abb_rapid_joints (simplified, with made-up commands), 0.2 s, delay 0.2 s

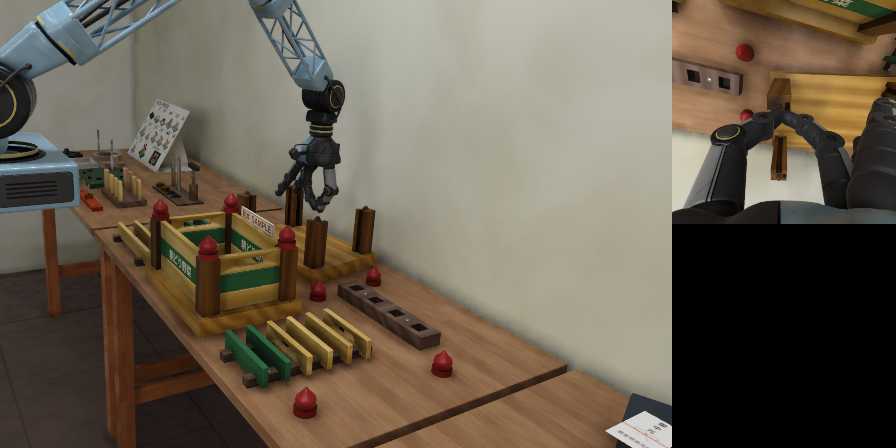R joints 15 48 23 93 -24 45 -81, 786 4 216, 0 0 -100, -16 99 0, 0, tips 0 -13 176, 30 117 164, 0 5 177, -30 114 165. Torso joints 666. Base. Camera -96 -1284 648, 57 77 -30, 82 -57 7
MoveAbsJ [15.4,47.6,22.9,92.7,-24.3,44.6,-80.9], v10, fine, tool0;
g_MoveTo 0.0;
Set_thumb [0.0,-13.2,176.2];
Set_index [30.3,116.6,164.0];
Set_middle [0.0,5.2,177.2];
Set_ring [-30.3,113.9,165.1];
Set_torso [665.7];
Set_base [0.0,0.0,0.0];

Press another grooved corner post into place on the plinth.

MoveAbsJ [13.2,46.3,23.2,93.6,-23.9,45.1,-78.5], v50, fine, tool0;
Set_thumb [0.0,-1.0,171.2];
Set_index [30.3,112.9,166.5];
Set_middle [0.0,-9.8,170.2];
Set_ring [-30.3,110.5,167.4];
